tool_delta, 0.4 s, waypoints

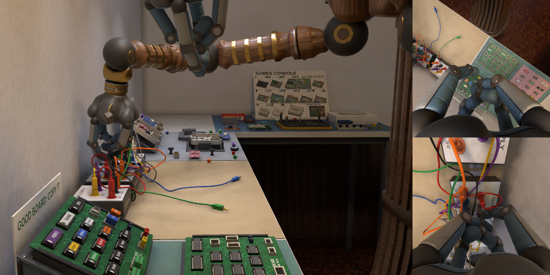R -260 285 1253, -15 98 12, -73 -19 65, 0, tips 0 21 147, 10 5 171, 0 -25 104, -11 5 171. L -9 19 810, 21 93 31, 97 -15 -20, 0, tips 0 -20 150, 20 0 179, 0 24 107, -20 0 179. Base. Camera 383, 0 18 98, 100 0 0

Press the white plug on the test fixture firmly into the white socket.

R498498524502499499500t500505493i481496489m500499507r520495489 L500497500500500500500t500494491i500500500m500502506r500500499 B500500500
